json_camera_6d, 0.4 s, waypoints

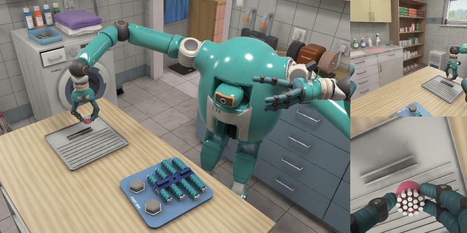R -384 4 1314, -3 82 57, 93 -19 32, 27, tips 0 -22 145, 12 21 146, -12 22 146. L 242 -71 832, -100 2 3, 1 -54 84, 126, tips 0 75 145, 12 -74 147, -12 -74 147. Base. Camera 855, 3 -83 -56
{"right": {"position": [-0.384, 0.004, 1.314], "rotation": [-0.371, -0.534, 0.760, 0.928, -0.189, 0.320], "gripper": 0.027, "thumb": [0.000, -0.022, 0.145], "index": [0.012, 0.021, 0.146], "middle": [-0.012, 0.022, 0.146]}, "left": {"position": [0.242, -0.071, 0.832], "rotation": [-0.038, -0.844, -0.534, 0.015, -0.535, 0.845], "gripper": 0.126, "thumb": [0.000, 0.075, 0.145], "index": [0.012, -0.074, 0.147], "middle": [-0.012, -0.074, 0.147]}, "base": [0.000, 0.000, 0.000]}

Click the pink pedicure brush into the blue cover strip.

{"right": {"position": [-0.302, 0.042, 1.264], "rotation": [-0.202, -0.562, 0.802, 0.979, -0.095, 0.179], "gripper": 0.012, "thumb": [0.000, 0.000, 0.136], "index": [0.012, 0.005, 0.140], "middle": [-0.012, 0.004, 0.140]}, "left": {"position": [0.242, -0.071, 0.832], "rotation": [-0.040, -0.844, -0.535, 0.012, -0.536, 0.844], "gripper": 0.126, "thumb": [0.000, 0.075, 0.145], "index": [0.012, -0.074, 0.147], "middle": [-0.012, -0.074, 0.147]}, "base": [0.000, 0.000, 0.000]}
